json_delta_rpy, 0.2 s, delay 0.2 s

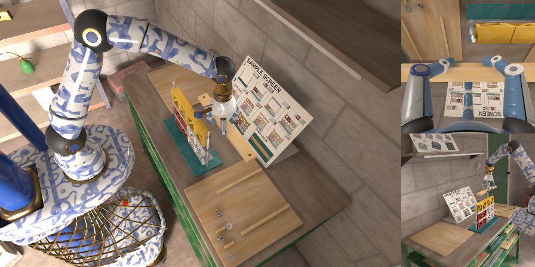R 538 -135 280, 9 -2 -100, 50 87 2, 56, tips 0 -37 147, 34 19 147, -27 16 148. Base. Camera 202 -577 992, 28 51 -81, 88 -48 0

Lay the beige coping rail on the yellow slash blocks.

{"arm": {"position": {"x": -17.5, "y": 48.3, "z": -0.1}, "grip": 0.29}}
